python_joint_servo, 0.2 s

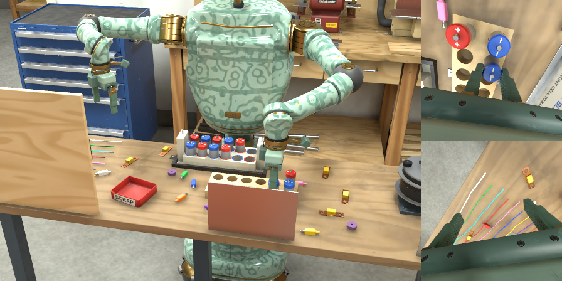R joints 119 89 -107 124 -125 115 -145, 348 -411 178, 0 0 -100, 62 78 0, 110. L joints 91 32 -94 78 116 -98 -14, 558 195 77, 0 0 -100, 100 0 0, 31. Torso joints 342. Base. Camera 1828 294 917, -85 -19 -49, -21 98 -1
right.servo_j([2.075, 1.551, -1.875, 2.164, -2.179, 2.004, -2.522])
right.gripper.move(0.110)
left.servo_j([1.582, 0.555, -1.648, 1.355, 2.033, -1.706, -0.243])
left.gripper.move(0.031)
torso.move(0.342)
base.move(0.000, 0.000, 0.000)

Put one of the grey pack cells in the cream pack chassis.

left.servo_j([1.586, 0.557, -1.648, 1.360, 2.039, -1.711, -0.239])
left.gripper.move(0.000)
